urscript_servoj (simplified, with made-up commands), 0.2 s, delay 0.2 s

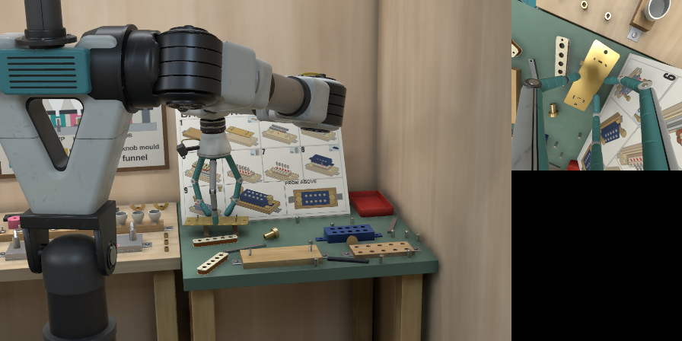R joints 70 33 -82 94 72 -87 55, 609 -129 43, 1 -1 -100, 100 9 1, 48, tips 0 -44 199, 21 11 199, -21 11 199. Torso joints 439. Base. Camera -1154 -473 653, 95 13 -27, 13 -99 -3
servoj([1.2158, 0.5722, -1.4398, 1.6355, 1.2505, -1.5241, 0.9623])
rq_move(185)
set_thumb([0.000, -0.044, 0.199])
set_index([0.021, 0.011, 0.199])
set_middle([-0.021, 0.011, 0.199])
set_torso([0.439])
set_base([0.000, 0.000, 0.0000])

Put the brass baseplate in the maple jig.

servoj([1.1987, 0.8175, -1.4032, 1.9245, 1.2841, -1.5573, 0.9299])
rq_move(207)
set_thumb([0.000, -0.031, 0.198])
set_index([0.020, 0.002, 0.198])
set_middle([-0.020, 0.002, 0.198])
set_base([0.000, 0.000, 0.0001])
